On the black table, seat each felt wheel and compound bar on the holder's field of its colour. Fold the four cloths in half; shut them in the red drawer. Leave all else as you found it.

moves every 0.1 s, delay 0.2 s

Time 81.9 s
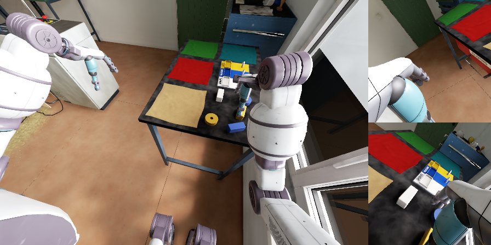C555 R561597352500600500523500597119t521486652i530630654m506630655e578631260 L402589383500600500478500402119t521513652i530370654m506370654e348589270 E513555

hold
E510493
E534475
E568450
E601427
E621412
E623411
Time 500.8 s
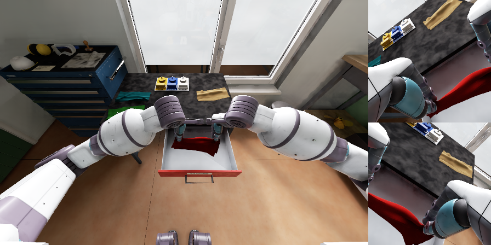C552 R539629333500597477500523597000t521549655i531565656m506562654e644588274 L493628333500597477500477403000t522452654i531435655m506437654e389610291 E500552

R501512480498500500500 L502512479
R502512480 L501513480499500500500
R501512480 L501513481498500500500
R501513481499500500500 L501513481
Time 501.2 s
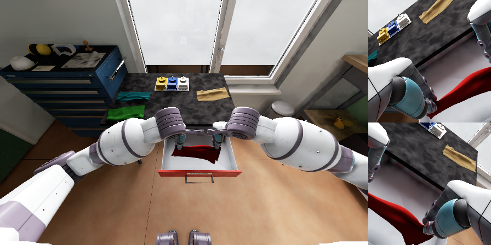C552 R539634324500597475500525597000t521549655i531565656m506562654e646590269 L494633324500597476500476403000t522452654i531435655m506437654e388614286 E500552

R501516485 L501516485
R501519490500500500500 L500519490501500500500e494504490
R500520497503500499500e502503493 L500519497503500500500e492502491
R500517504506500499500 L500516505506500500500e493500492
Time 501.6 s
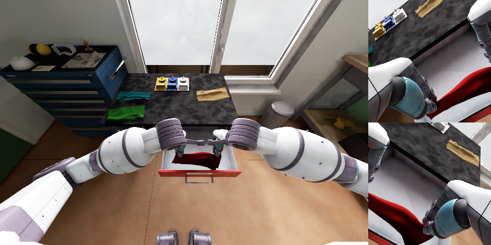C552 R540640317500597474500526597000t521549655i531565656m506562654e648591264 L494639317500597474500474403000t522452654i531435655m506437654e388617281 E500552

R500513510508500500500 L500513510508500500500e494500493
R500510513509500500500 L500511513509500500500e494500495
R500507515509500500500 L500508515509500499500e495500497
R500506516509500500500 L500506516509500499500e495499498
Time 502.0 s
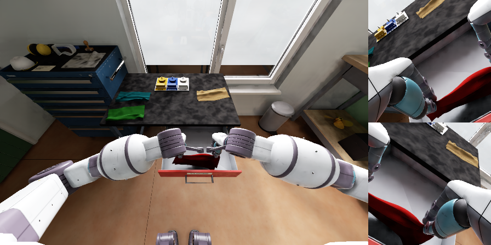C552 R540647320500598482500518598000t521549655i531565656m506562654e648592261 L494646320500599483500483401000t522452654i531435655m506437654e385617278 E500552

R501506517509500500500 L500506517509500500500e496498498
R500506517509500501500 L500505517509500500500e497499496
R500506517509500501500 L500506517508500500500e499505491
R500508516508500500500 L500508516508500500500e500507490
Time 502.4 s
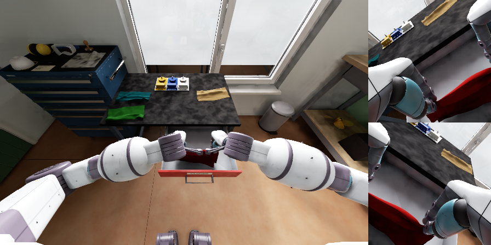C552 R540649327501600495500505600000t521549655i531565656m506562654e648594260 L494648327500600495500495400000t522452654i531435655m506437654e384617277 E500552

R500509516508500500500 L500509516508500499500e499505493
R500509516508500500500 L500509517509500499500e497502495
R500510516509500500500 L500510516509500500500e497501496
R500509516509500500500 L500509515509500500500
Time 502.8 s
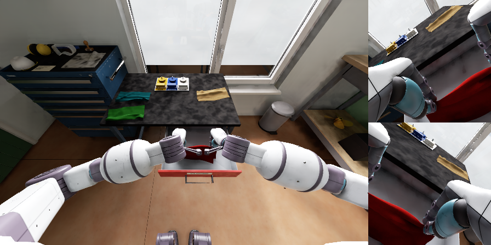C552 R540652334500600506500494600000t521549655i531565656m506562654e647595258 L494651334500600506500506400000t522452654i531435655m506437654e384618275 E500552

R500511515508500500500 L500511515508500500500
R500512515508500500500 L500512515507500499500
R500513515508500500500 L500513515507500499500
R501514515507500500500 L500514514507500500500
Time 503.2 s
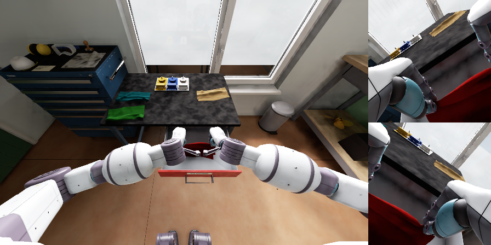C552 R540657341500599517500483599000t521549655i531565656m506562654e646599257 L494656342500598518500518402000t522452654i531435655m506437654e383619273 E500552

R500514514507500500500 L500514514508500500500
R500514514508500500500 L500514514508500500500e500502497
R500515513508500500500 L500515514507500500500e500502497
R500516513507500500500 L500515514507500500500e501503497
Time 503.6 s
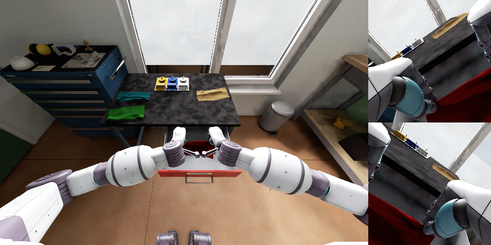C552 R540662348500596527500473596000t521549655i531565656m506562654e644602256 L494661348500596527500527404000t522452654i531436655m506437654e383621271 E500552

R500516513506500501500 L500516513507500499500e502505496
R500515513507500500500 L500515513507500499500e502504496
R500512512506500500500 L500513512506500500500
R500510509505500500500 L500510510505500500500
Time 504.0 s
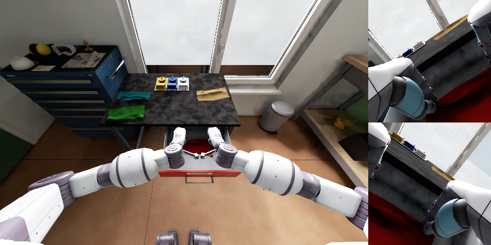C552 R540668354500593536500464593000t521549655i531565656m506562654e641606254 L494667354500593536500536407000t522452654i531436655m506437654e384622270 E500552

R501507506 L500507506
R500504504502500500500 L500504504502500500500
hold
hold
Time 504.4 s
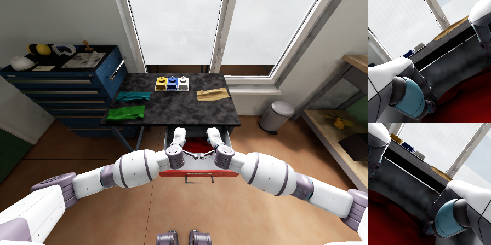C552 R540672358500591541500459591000t521549655i531565656m506562654e639610253 L494671358500591541500541409000t522452654i531436655m506437654e385623269 E500552

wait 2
R500500502t502515495i499491497m500498499 L500500502t501488496i499509497m501502499
R500499503t501504498i499500499m500506500 L500499503t500497498i499499499m500494500
R500499504t501492498i499507499m500512500 L500499504t500507499i499489499m500487500
R500499505t501488499i499514500m501512500 L500499504t500510499i499486499m500487500
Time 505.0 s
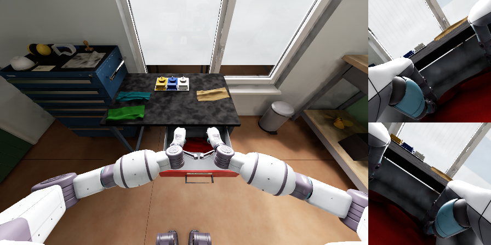C552 R540672358500591542500458591000t521549655i531565656m506562654e638610253 L494671358500591542500542409000t522452654i531435655m506437654e386623269 E500552

R500498505t501486499i500517500m500512501 L500498505t500512500i500485499m500489500
R500498504t500492500i500511499m500509501 L500498505t500507500i500492500
R500497506t500493500i500503499m500511501e501497505 L500497506t500505501i500498501m500492502
R500496507t500494501m500512502e501496506 L500497507m500490502
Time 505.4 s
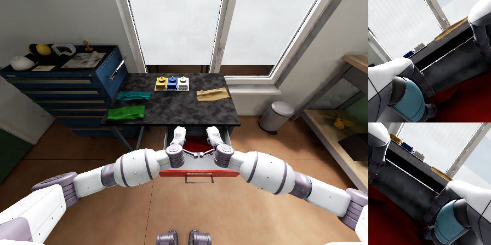C552 R540672359500591542500458591012t521541653i530576655m506571653e638610254 L494671360500591542500542409015t521460652i530423654m506427653e386623270 E500552

Rt500493502m500514503 L500496507500500500500t500505501i500501500m500489503
Rt500492502i500501500m500518503 Lt501506502m500486503
R501494506t501491502i500501500m500520503 L499495506i500499499m500484503
R501492506500499499500t501490502m499522503 L499493505t501507502i500499500m500483503
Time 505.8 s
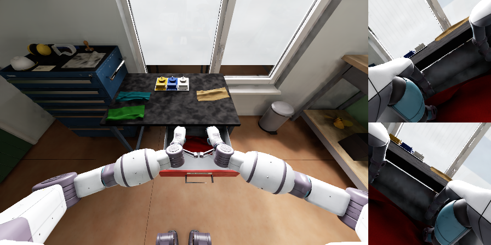C552 R540672360500591542501458591015t521540652i530579654m506570652e638610255 L494671360500591543501543409017t521461652i530421655m506428652e386624270 E500552

R500489504t501489502m499524504 L500490504m500481503
R500485503t501488502m499525504 L500486502t501508501m499480503
R500480501t501487503m499526504 L500481500t501509501m499478503e496493506
R500475500t500485503i500501500m499528504 L500477499m499478503e495492507
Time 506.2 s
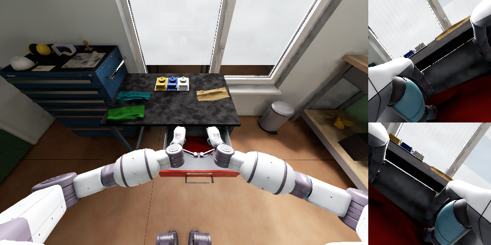C552 R540672359499591541501459591015t521540652i530580654m506572652e638610254 L494670359500591542501542409018t521461653i530420654m506427653e386624269 E500552

R500474500m499529504 L499477499t500503500i500499500m499476502
R501480501t499500500m499528503 L499486500499501501500t499498500m500480502
R501486500497499499500t500507499 L499489498497501501500t499496499m500488500
R500481496496499499500t500508498m500514500 L499483495497501501500m500493501
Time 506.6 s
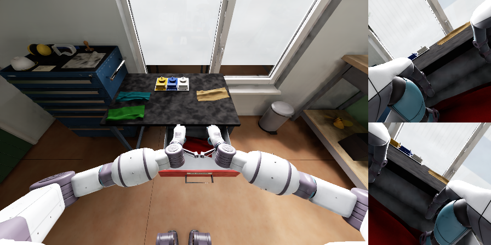C551 R540666358499591542501458591036t522526655i530581654m506585655e640608255 L494664359500590543501543410033t522470654i530420655m505413655e385622272 E500552

R501470491496500499500t500506499m500512501e510484507 L500472489496500501500m500495501
R501465487495500499500t500499499i500504500m500513500 L500467486495500500500t500504500i500495500m500495501
R503463493493499500500t500494500i500507500m500509500 L503465491493500500500t500508500i500492500m500501499e500492515
R505466500491499500500t500492500i500509500m500496499 L505467500492500501500t500508500i500491500m500504499e505491522
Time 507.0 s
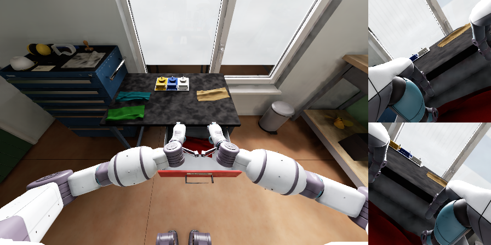C552 R540659354500592539500461592035t522533653i530581654m505597655e642604254 L494658355500592539500539408034t521466653i530419655m506405656e383621271 E500552

R508466511491500500500m500489499 L508467510492500501500m500505499e511491527
R510469517491500500500m500488499 L509470516492500501500e514491527
R510470520491500500500 L510470519491500500500t500501500e517490528
R510470521492500500500m500497500 L510470520492500500500m500501500e518489529
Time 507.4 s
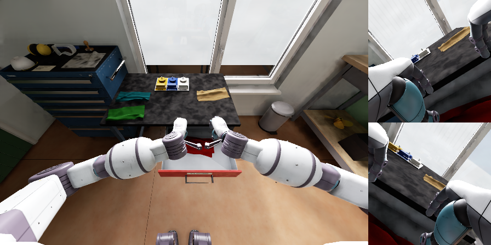C552 R542645353500596529500471596047t522527653i530590654m505598655e646596260 L496644353500595530500530405045t521474653i530410655m506407655e385617279 E500552

R511472524492500500500 L511472522492500500500e519489529
R512477527493500500500 L512476525493500500500e520489528
R513482534495499500500 L513481531494500500500
R514491536495498500500 L513489534495499500500
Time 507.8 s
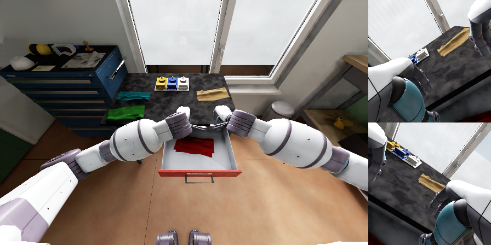C552 R546633361500598518500482598045t522526653i530591654m505591654e647589268 L500633361500598519500519402045t521474653i530409655m506409655e392613290 E500552

R514495539496498500500 L514493537496498500500
R514496540498499500500 L514495538498498500500e524491521
R514497540498499500500 L514497538498498500500e522490520
R514498539498499500500 L514497538498499499500e523490519
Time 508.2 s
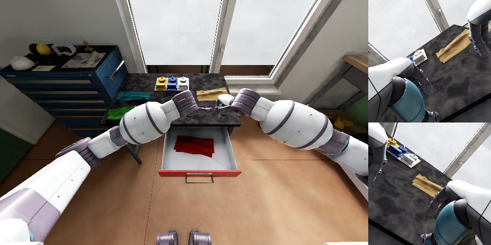C552 R552629376500599510498490599045t522526653i530591654m505591655e646585275 L505628374500599511502511401045t521474653i530409655m506409655e402610300 E500552

R514498539498499500500 L514497538498499499500e524491518
R514498539498498500500e491494518 L514498538498498500500e525490517
R514497539498498500500e490493519 L514498539499498500500e526488517
R514497540498499500500e488494519 L514498538499498499500e526487516
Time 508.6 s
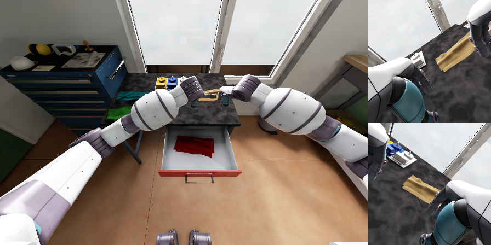C552 R557628392500600506496494600045t522526653i530591654m505591655e642583282 L511626389500600506504506400045t521474653i530409655m506409655e412605308 E500552

R514499539498499500500e486496520 L514498538498498499500
R513498538499499500500e486496520 L514497537
R512498533499499500500 L511498532499499500500
R510498526499499500500 L509499526
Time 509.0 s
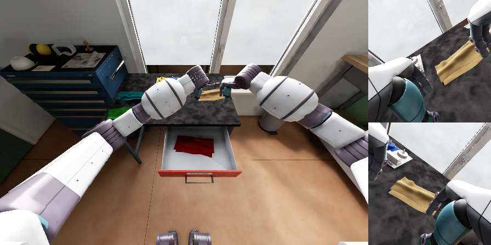C552 R563627408500600502494498600045t522526653i530591654m505591655e637581290 L517626405500600502506502400045t521474653i530409655m506409655e424600316 E500552

R506498518 L506498517500499500500
R503498511 L503498510
R501499504 L501499505
R500499501500500500500
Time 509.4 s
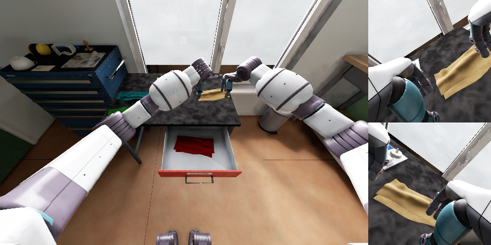C552 R567627419500600499492501600045t522526653i530591654m505591655e632579296 L521625415500600500508500400045t521474653i530409655m506409655e433595320 E500552

hold
R500500500
Rt500501500i500499500m500498500 Lt500499500i500502500m500502500
R501501502m500499500 L500501502t500498500m500501500
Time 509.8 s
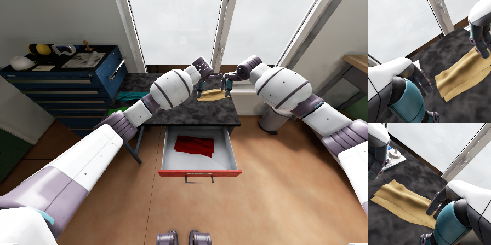C552 R567626420500600499492500600045t522526653i530591654m505591655e631579297 L522625417500600500508500400045t521474653i530409655m506409655e434595321 E500552

R501501506t500505499i500497499m500498499 L501501505t501494499i500504499m500503499
R502502512501499500500t500501500i500498500m500498500 L502502511500499500500t501500500i500501500m500501500
R503503517t500503500 L504502516t500497500i500502500m500502500
R505504524501498500500t500499501i500501501m500500501 L505504522501498500500t500501500i500499500m500500501
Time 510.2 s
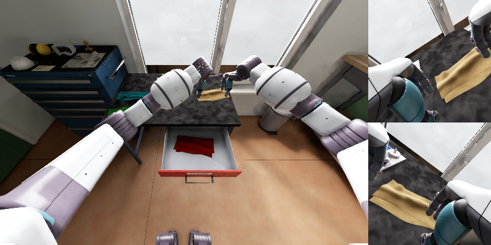C552 R567627422500600500492500600041t522528653i530589654m506589654e631580298 L522625418500600500508500400039t522471653i530412654m506411654e434595321 E500552

R505504529t500501500i500500501m501500500 L506504527502498500500t500501500
R506505532501498500500t500499500 L506505529502498500500i500499500e520487508
R506505532501498500500i500499500 L507505529502498500500m500500499e521485508
R507505531502498500500 L507505529502497500500
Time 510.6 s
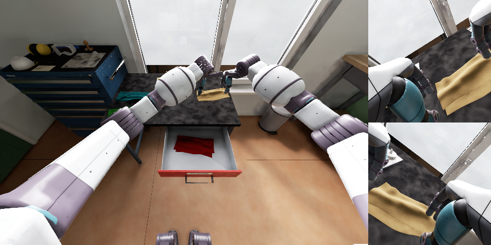C552 R569628432500600500489500599040t522529653i530589655m506588655e625580302 L524627428500600501510501401040t522472653i530412654m506411655e440592323 E500552

R506505531502498500500m499500500 L506505529
R506506531502498500500 L506505529502498500500
R505507531502498500500 L506506529502497500500e525480508
R505513528502498499500e476495518 L506513526e523478508
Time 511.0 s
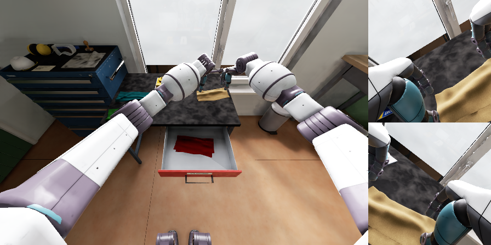C552 R572631445499600501486499599040t522528653i530588655m506588654e616579310 L526629440499600502513502401041t522472653i530411654m506412654e450586326 E500552

R505519524e475496516 L504517522e521479506
R504519518 L503518516e516484503
R502518511 L501516510e511489502
R501514505 L500512505e506493501
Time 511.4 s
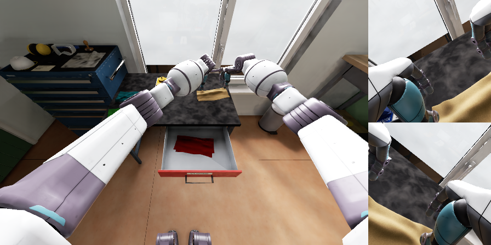C552 R574636456499600502484498599040t522528653i530588655m505588654e606576317 L528635449499600502516502401041t522472653i530411654m506412654e461577329 E500552

R500508503 L500507503e503495501
R501503502 L501502502e502497500
Le500500499
hold
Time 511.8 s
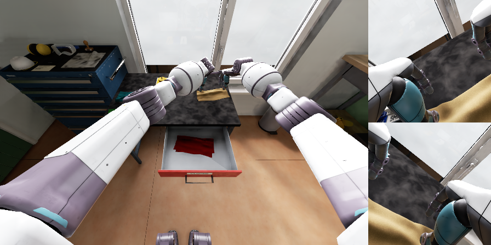C552 R574641459500600503484497599040t522528653i530588655m505588654e600577320 L529639452499600503516503401041t522472653i530411654m506412654e465573330 E500552

hold
R500501500 L500501500
L500501501e499496501
R499502502 L500502502e501494501
R499503503 L499502503e501494501
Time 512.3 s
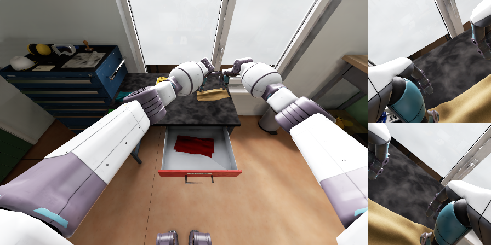C552 R574641459500600503484497599040t522528653i530588655m505588654e600577320 L529640452499600503516503401041t522472653i530411654m506412654e465573330 E500552

R499504504 L499504503e505495500
R500505504 L499505504e506495499
R500504504 L500504503e506495500
R500504503 L499503503e505495500
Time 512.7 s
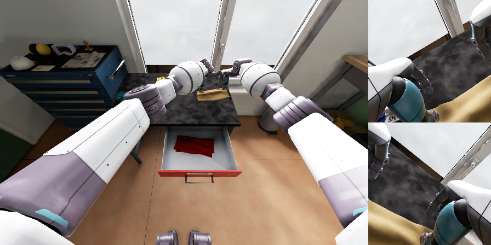C552 R574643460500600503484497599040t522528653i530588655m505588654e598577321 L528641453499600503516503401041t522472653i530411654m506412654e466571331 E500552

R499502502 L499503502e503496500
R499501502 Le501496501
hold
L500499501
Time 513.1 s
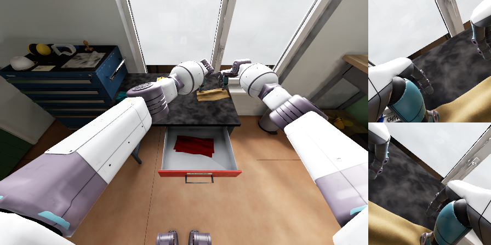C552 R574644461500600503484497599040t522528653i530588655m505588654e595577322 L528642454499600503516503401041t522472653i530411654m506412654e469569331 E500552

hold
hold
hold
R500502500 L500502500
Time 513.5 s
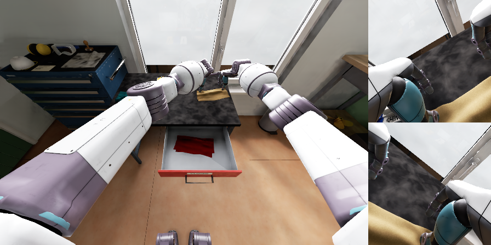C552 R574644461500600503484497599040t522528653i530588655m505588654e595577322 L528642454499600503516503401041t522472653i530411654m506412654e469568331 E500552

R500504500 L500504500
R500506500 L500506500
R500506500 L500505500
R500505500 L501504500501500500500
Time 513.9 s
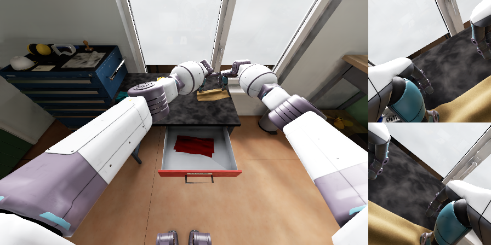C552 R574645461500600503484497599040t522528653i530588655m505588654e595577322 L528644454499600503516503401041t522472653i530411654m506412654e470568331 E500552

L500504501
R501504500 L500504501
Rt500499500 L500504501
hold
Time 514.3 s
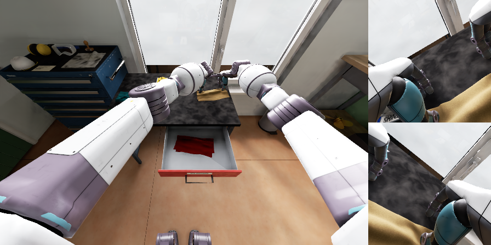C552 R574645462500600503484497599040t521528653i530588655m505588654e594577323 L529645454499600504516504401041t522473653i530411654m506412654e471569331 E500552

R500503500
R500503499 L500503498t500500501
R501504498t500498501 L500503495
R502504496 L501503493
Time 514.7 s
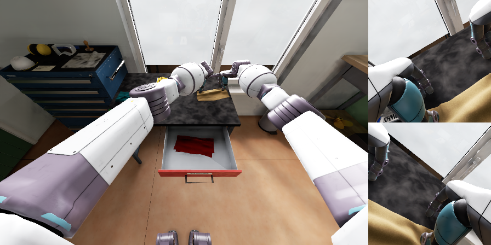C552 R574645462500600503484497599039t521529653i530588655m505588654e594577323 L529645454499600504516504401041t521472653i530411654m506412654e471569331 E500552

R502503494 L501504491
R502504493t500496501 L501504489
R501504494t500495501 L502504489t499506501
R501504495 L501504490
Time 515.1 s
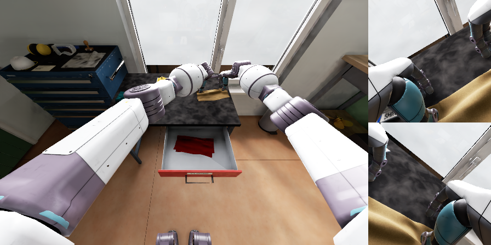C552 R574645460500600503484497599038t521530653i530588655m505588654e597578321 L529645451499600504516504401036t522468653i530411654m506412654e466571331 E500552

R501504495t500499501i500497500m500498500 L501504492499500500500t500503501i500501500m500501500
R501504495t500503500i500494500m500495500 L501504494t500499500i500504500m500504500
R501504496t500503500i500494500 L501504495t500499500
R501504496t500503500i500494500m500495500 L501503495t500499501i500504500m500504500
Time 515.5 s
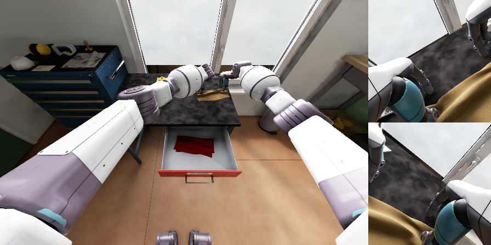C552 R574645458500600503484497599034t521533653i530587655m505587654e600579320 L530645448500600504516504401034t521466653i530412654m506412654e461572331 E500552

R501503496i500494500m500495500 L501503496i500504500m500504500
R501503496t500501501i500494500m500495500 L501503496t500502501i500504500m500504500
R501503496t500501501i500494500m500495500 L501503496t500500501i500504500m500504500
R501503496t500501501i500494500m500495500 L501503496i500504500m500504500
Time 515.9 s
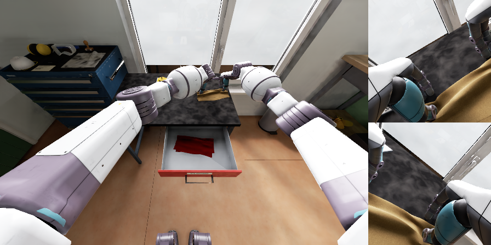C552 R574645456500600503484497599021t521539652i530579655m506581654e602580318 L530645446500600504516504401022t521460652i530417654m506417654e459573331 E500552

R501503496t500502501i500494500m500495500 L501503496t500501501i500504500m500504500
R501503496t500502501i500493500m500495500 L500503496t500501501i500504500m500504500
R501504496t500502501i500493500m500495500 L500503496t500501501i500504500m500504500
R501504496t500503500i500492499m500495500 L501503496t500501501i500504500m500504500
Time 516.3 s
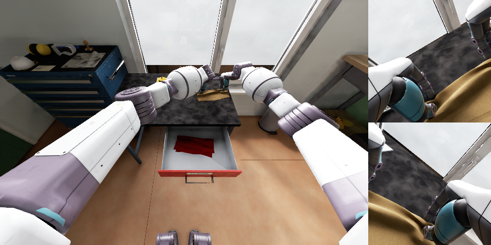C552 R575645455500600503484497599009t522544653i530572655m506575654e603581317 L530645445500600504516504401013t521456652i530422654m506422654e457573331 E500552

R501504495t500503500i500490498m500495500 L501503496t500501501i500504500m500504500
R501504495t500503501i500492499m500495500 L500503496t500501501i500505500m500504500
R501504496t500502501i500496499m500494500 L500504496t500501501i500505500m500505500
R501504497t500504500i500497498m500494499 Lt499501502i500505500m500505500
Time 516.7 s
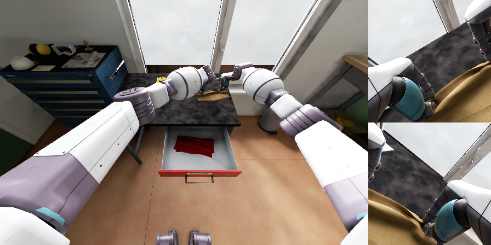C552 R575646454500600504484496599000t521549653i530567656m505570655e605581316 L530645443500600504516504401005t522452652i530427655m506427654e456574331 E500552

Rt500507500m500493499 Li500505500m500505500
Rt501505498i500494498m501497498 Lt499501502i500506500m500505500
Rt501510497i499492497m501497498 Lt499499501i500507499m500505500
Rt502515495i499489496m501494497 L500504499t499498501i500503499m500506500
